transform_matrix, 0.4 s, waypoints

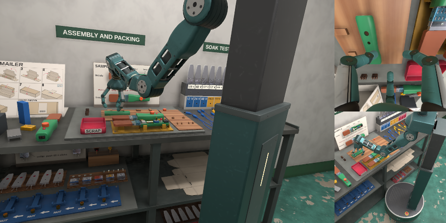R 598 -4 78, 5 13 -99, -54 84 8, 66, tips 0 -41 152, 36 21 152, -36 21 152. Base. Camera -313 537 357, 67 -70 -27, -70 -71 8
matrix: -0.838 -0.543 0.047 0.598 -0.534 0.835 0.130 -0.004 -0.110 0.084 -0.990 0.078; gripper: 0.066; thumb: 0.000 -0.041 0.152; index: 0.036 0.021 0.152; middle: -0.036 0.021 0.152
base: 0.000 0.000 0.000

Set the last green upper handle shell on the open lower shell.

matrix: -0.830 -0.554 0.058 0.655 -0.546 0.830 0.112 -0.010 -0.110 0.061 -0.992 0.057; gripper: 0.067
